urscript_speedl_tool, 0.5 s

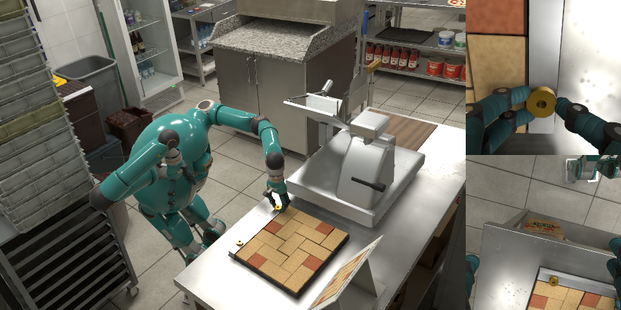R -297 929 1160, 0 100 0, 40 0 92, 126, tips 0 -75 146, 12 74 147, -12 74 147. L 57 1141 1280, 0 100 0, -73 0 69, 19, tips 0 19 145, 12 -20 147, -12 -15 145. Base. Camera 1190, -6 56 83, 99 12 0

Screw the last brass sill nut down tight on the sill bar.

speedl(in_tool([0.000, 0.000, 0.000, 0.00, 0.00, 0.00]), a=5) # right
rq_move(0) # right
set_thumb([0.000, 0.000, 0.000]) # right
set_index([0.000, 0.000, 0.000]) # right
set_middle([0.000, 0.000, 0.000]) # right
speedl(in_tool([0.019, 0.007, -0.085, 0.00, 0.00, -0.32]), a=5) # left
rq_move(196) # left
set_thumb([0.000, 0.046, 0.014]) # left
set_index([0.000, -0.038, 0.011]) # left
set_middle([0.000, -0.033, 0.007]) # left
set_base([0.000, 0.000, 0.000])
